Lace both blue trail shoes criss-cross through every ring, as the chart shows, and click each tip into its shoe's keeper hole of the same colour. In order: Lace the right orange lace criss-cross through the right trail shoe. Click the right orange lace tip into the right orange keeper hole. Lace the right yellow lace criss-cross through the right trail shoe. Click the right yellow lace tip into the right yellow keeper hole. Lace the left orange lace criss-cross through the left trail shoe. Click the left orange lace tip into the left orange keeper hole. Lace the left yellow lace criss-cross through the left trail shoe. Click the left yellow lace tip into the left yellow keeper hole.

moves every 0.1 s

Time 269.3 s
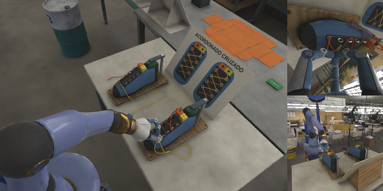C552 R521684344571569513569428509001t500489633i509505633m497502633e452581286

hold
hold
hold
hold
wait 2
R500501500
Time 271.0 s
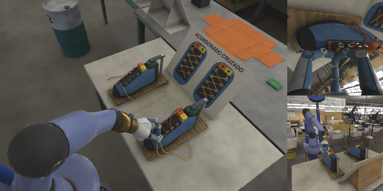C552 R522687346571569511569428509001t500489633i509505633m497502633e458583287

R499500504
R499499504
R500499505
R500498505
R500498504
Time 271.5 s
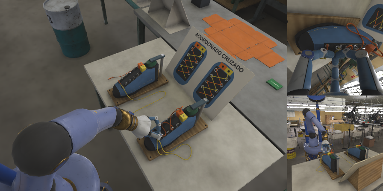C552 R522686348571569511569428509001t500489633i509505633m497502633e459584288

R499497503
R499498503
R499498503
R499499503m503498498
hold
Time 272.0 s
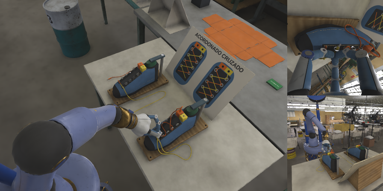C552 R521686350571569511569428509001t500489633i509505633m497502633e459584288

Rt500503498
Rt500502498i497499498m501499498
Rt500500499i500500499m497502499
Rt500498499i502501499m492504499
Rt500498500i503502500m492505500
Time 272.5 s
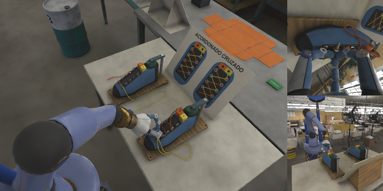C552 R521686350571569511569428509006t500488632i510506632m492504632e459584288

hold
hold
hold
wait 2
R498494499
R496489498499501500500t500499500
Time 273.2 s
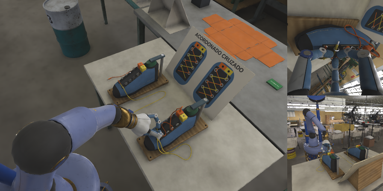C552 R521685350571569511569428509011t500486633i512507633m488507632e458583288

R493485499498506500500
R492485503497512501500
R492489510494522501500
R492495515490531500500
R492500519487536496500
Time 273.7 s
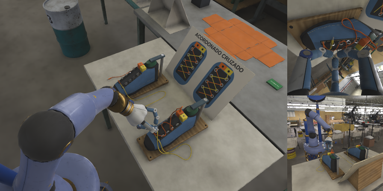C552 R517679352570570485570429495012t500486633i512507633m488507632e462586297

R491502520484537492500
R492505520480534487500
R494507518477530485500e505556583
R495507515479523485500e488547571
R496504511484516487500e482535553
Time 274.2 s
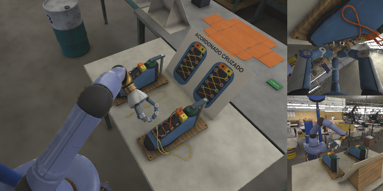C552 R513680359556543429548414486012t500486633i512507633m488507632e471611335

R498502506491508492500
hold
hold
hold
R506508496499497499500e497500502
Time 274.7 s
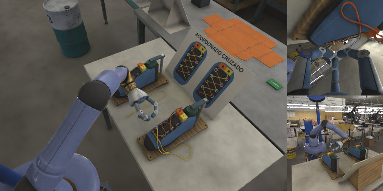C552 R513681361553533422541410490012t500486633i512507633m488507632e468616342

R512515493498495499500e495501504
R514516491498495499500e494501505
R512512492498496500500e495499504
R509508491499498500500e498498501
R506504492
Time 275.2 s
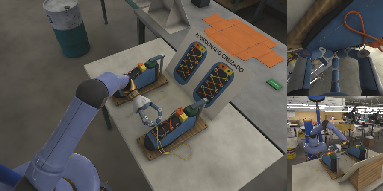C552 R519687357559530425541409496012t500486633i512507633m488507632e466616344

R503501494
hold
R501500499
hold
Rt500504501i495497500m504497500
hold
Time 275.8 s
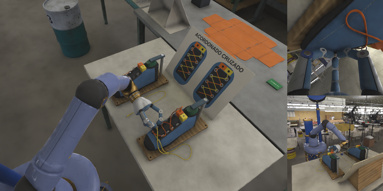C552 R519688356559530425541409496007t500489632i510506633m490506633e466616343

Rt500504501m504497500
Rm504498500
Rt500498500i500499499m504498500
Rt500500499i498498498m501500499
Rt500503498i495497496m503499497
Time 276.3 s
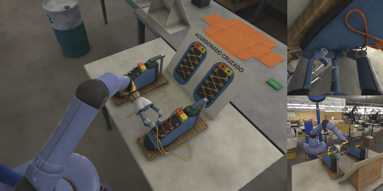C552 R519688355559530425541409495002t500490632i508505633m493503632e466616343

Ri494497496m503498496
Rt500504498i494496496m504498497
Ri495496496
hold
hold
R499500506
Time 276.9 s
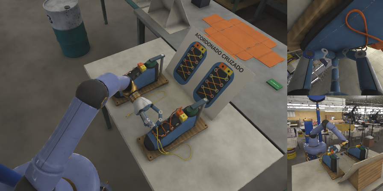C552 R519688355559530425541409495000t500491632i507505633m494503631e466616343

R497499512
R492493516e490502508
R487485516i497496497m502499498e482496509
R482476517t500502499i497497498m502499499e474490508
R479470519500499502500e475486504
